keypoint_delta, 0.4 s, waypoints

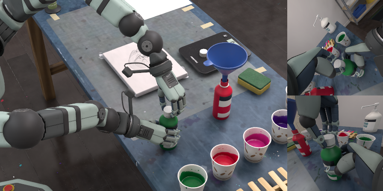R 42 1031 945, 53 58 61, 75 1 -66, 45, tips 13 8 105, 17 65 105, 4 66 104, -11 65 102. L 44 959 944, 1 100 0, -62 1 78, 20, tips 17 -19 104, 16 -53 106, 3 -49 105, -10 -45 102. Camera 1104, -2 69 73, 100 3 0

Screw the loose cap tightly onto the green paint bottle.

R500503500510499490488500510t501541487i499477494m500488497r501495499 L500500500516500491481501508t498467487i500524489m501509496r500501500
